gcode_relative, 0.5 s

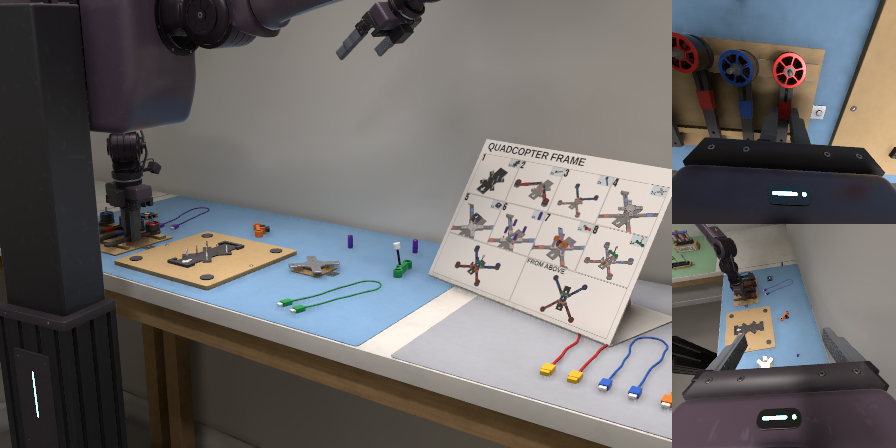R 463 -284 442, 21 75 -63, 97 -25 2, 110. L 339 248 23, 0 0 -100, -14 -99 0, 15. Base. Camera -895 -925 494, 86 44 -26, 46 -89 -1

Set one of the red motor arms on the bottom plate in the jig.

T2 G91 G1 X-5.9 Y-11.1 Z51.2 A0.0 B0.2 C9.9 S0.0
